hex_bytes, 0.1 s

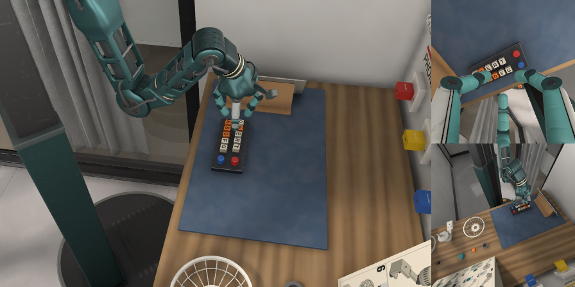R 46 770 773, 0 100 0, -91 0 -42, 45, tips 0 -31 152, 27 15 152, -27 16 153. Base. Camera 932, -1 75 66, 100 1 0

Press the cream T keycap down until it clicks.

7FF801792800800800B11800800800800800800800800800800800800
